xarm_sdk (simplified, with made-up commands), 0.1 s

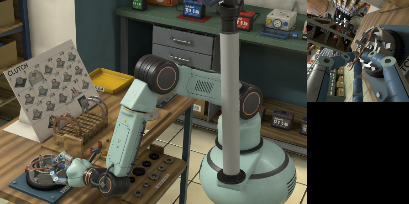R 430 421 97, 97 -17 -18, -18 4 -98, 15, tips 0 -16 146, 14 8 146, -13 8 146. Base. Camera -476 1502 1049, 41 -79 -46, -88 -47 3
arm.set_servo_cartesian([430.5, 421.4, 97.2, -100.4, 0.8, -99.9])
arm.set_gripper_position(92)
arm.move_thumb(0.0, -15.7, 146.2)
arm.move_index(13.9, 8.0, 146.5)
arm.move_middle(-13.3, 7.7, 146.3)
base.move(0.0, 0.0, 0.0)

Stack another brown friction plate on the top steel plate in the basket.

arm.set_servo_cartesian([431.8, 421.0, 97.2, -100.4, 0.8, -99.9])
arm.set_gripper_position(97)
arm.move_thumb(0.0, -16.1, 146.4)
arm.move_index(14.3, 8.1, 146.9)
arm.move_middle(-14.3, 8.4, 146.8)
base.move(-0.1, 0.0, 0.0)
